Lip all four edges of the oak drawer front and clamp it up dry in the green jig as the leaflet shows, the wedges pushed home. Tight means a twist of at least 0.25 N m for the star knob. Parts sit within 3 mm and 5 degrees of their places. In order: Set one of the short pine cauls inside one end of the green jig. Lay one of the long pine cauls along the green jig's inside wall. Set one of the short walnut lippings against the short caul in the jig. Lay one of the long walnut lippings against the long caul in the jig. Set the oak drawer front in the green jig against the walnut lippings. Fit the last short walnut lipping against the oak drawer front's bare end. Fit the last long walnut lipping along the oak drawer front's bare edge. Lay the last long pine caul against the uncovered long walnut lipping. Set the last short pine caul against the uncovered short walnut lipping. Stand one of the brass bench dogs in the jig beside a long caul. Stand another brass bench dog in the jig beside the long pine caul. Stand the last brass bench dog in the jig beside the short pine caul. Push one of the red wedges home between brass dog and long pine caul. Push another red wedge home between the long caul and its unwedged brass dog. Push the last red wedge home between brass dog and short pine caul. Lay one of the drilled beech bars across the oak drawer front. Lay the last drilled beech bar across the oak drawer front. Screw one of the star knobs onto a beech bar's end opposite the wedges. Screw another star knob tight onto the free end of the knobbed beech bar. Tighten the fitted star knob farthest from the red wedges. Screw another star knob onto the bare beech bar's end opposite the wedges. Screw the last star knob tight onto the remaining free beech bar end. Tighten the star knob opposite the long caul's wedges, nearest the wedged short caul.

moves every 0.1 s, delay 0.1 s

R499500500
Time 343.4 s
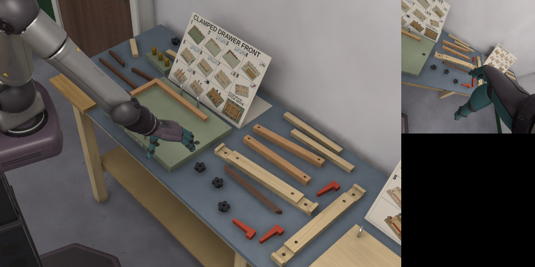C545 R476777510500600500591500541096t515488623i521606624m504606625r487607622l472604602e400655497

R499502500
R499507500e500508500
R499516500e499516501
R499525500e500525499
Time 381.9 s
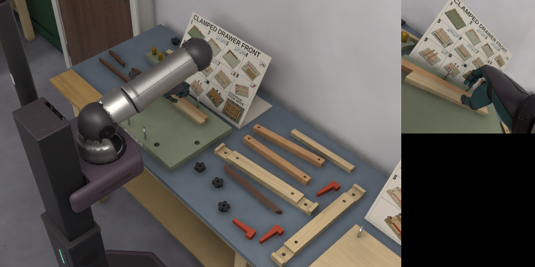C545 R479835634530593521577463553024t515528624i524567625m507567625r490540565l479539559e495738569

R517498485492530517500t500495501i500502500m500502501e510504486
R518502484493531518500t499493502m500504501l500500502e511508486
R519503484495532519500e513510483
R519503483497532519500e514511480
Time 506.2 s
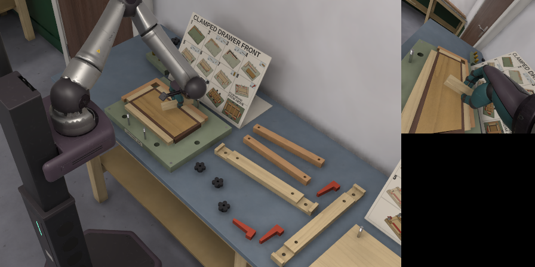C545 R478829616493598518461481590021t515529624i523565625m507564625r490543556l478542551e441722616

R532502442500483500500e544527480
R530509445500484500500e544527476
R527518450500485500500e543522470
R519526464500489500500e535520474
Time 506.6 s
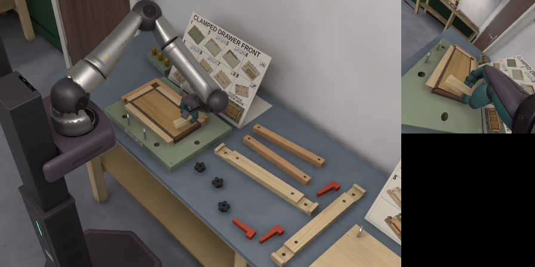C545 R489831596490598516444481580021t515529624i523565625m507564625r490543556l478542551e456731610

R511528479500494500500
R504520491
hold
hold
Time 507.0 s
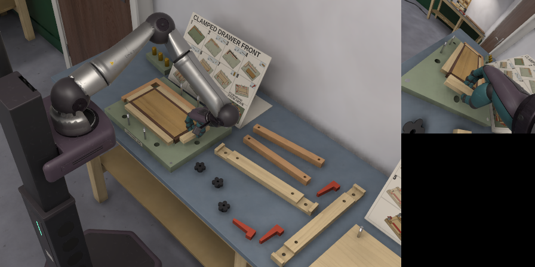C545 R494839589488598516438480576021t515529624i523565625m506564625r490543556l478542551e466738602

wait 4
R499500500
hold
hold
R500503501498496500500
R501507502496493500500
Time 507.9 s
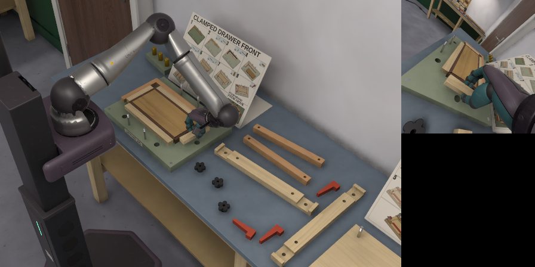C545 R493839589488598515438481576021t515529624i523565625m507564625r490543556l478542551e466738602

R501512503495491500500
R501515502495492500500
R500517501
R500516500
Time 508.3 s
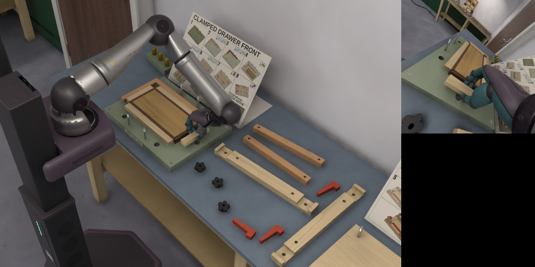C545 R494843590487599509431484571021t515529624i523565625m506564625r490543556l478542551e466742605

R499511499
R499505499500500500500
hold
hold
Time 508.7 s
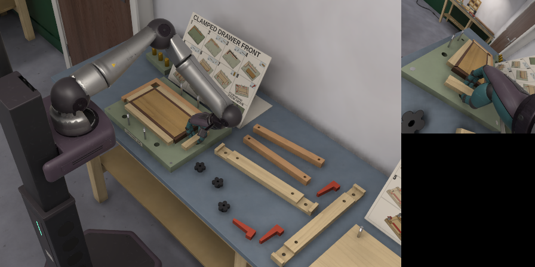C545 R494847590487599508430485570020t515529624i523565625m507564625r490543556l478542551e466745605

R500498498506500505500t500508498i499496499m500495498
R500496496513500510500t500501500i500500501m500499500e524506471
R501495494518501514500t500498500i500502500m500502500e533504455
R501495494518501514500t500496500i500504500m500504500e533501449
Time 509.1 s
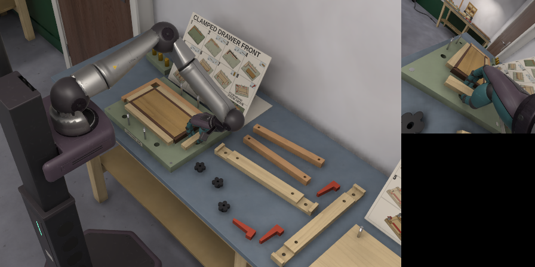C545 R494847589480597516431474568023t515528625i523565626m507565626r490543556l478542551e469746601

R497496499513501509500m500504500e522497462
R493497505i500502500e510494480
R489499511502500501500m500502500r500498503l500499501e501490494
R488499513e498490500
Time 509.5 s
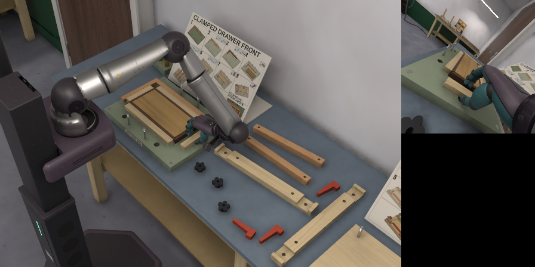C545 R492846590470591530436458564030t515524624i523569625m507569626r490542556l478542551e478745588

R488499512l500499501
R490499511r500500502l501500501
R492500507l501500501
R496499503l501500502
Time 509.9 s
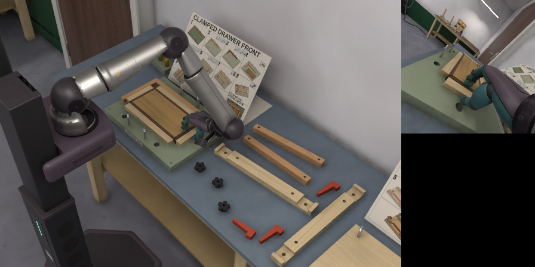C545 R489845594470591529436458564031t515524624i523569625m507570626r490541559l478541552e477742589

R500499498
R503499496
R503500496
Rr500500501l500500502
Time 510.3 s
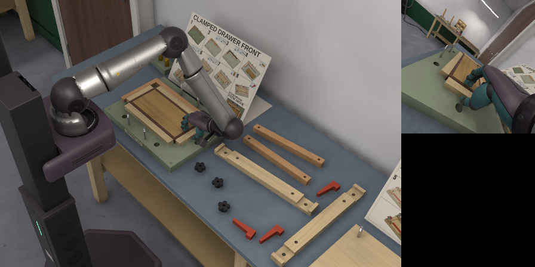C545 R489845594470591529436458564031t515523624i523569625m507570626r490541560l479540554e477742589

Rr500500502
Ri500501500l500500503
Rr500500502
R499497499t500497500i500504500m500503500r500500502
R500486498r500500502l500500502
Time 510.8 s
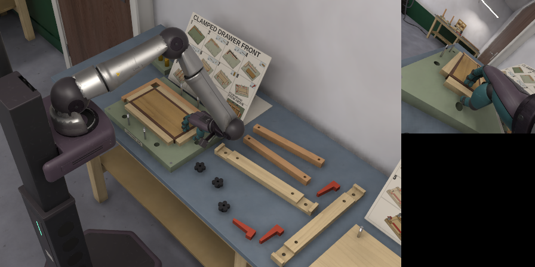C545 R489846594470591529436458564031t515524624i523570625m507570626r490541563l478540557e477742588

R500473499r500500502
R499461506500501499500r500500502
R495457516499502499500l500499501
R490465534497505498500
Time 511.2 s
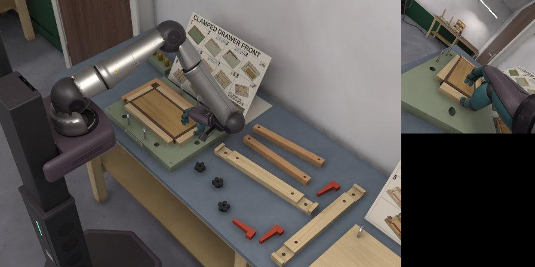C545 R489836595471591530436459564037t515521624i523573625m507573626r490541565l478540559e475736589

R486478549496508497500l501499500
R483490560495509496500l501499500
R482496564494510495500
R482499566494510495500
